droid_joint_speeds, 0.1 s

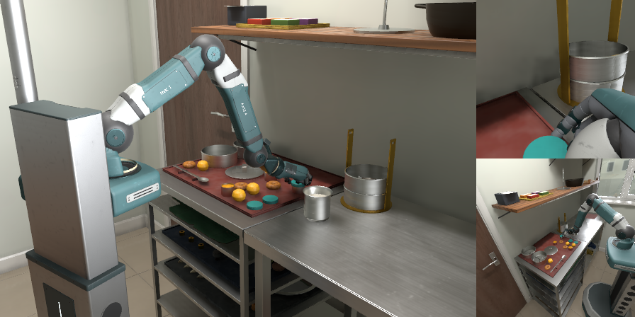R joints 27 49 112 -36 58, 628 -254 45, 66 24 -72, 34 -94 0, 31, tips 15 14 124, 15 76 125, 6 44 72. Torso joints 732. Base. Camera -692 -980 636, 76 57 -32, 59 -80 -2

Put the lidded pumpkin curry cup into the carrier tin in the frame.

[0.00, 0.00, 0.00, 0.00, 0.00, 0.84, 0.000, 0.000, 0.000, 0.000, 0.000, 0.000, 0.000, 0.000, 0.000, 0.000, 0.000, 0.000, 0.00]
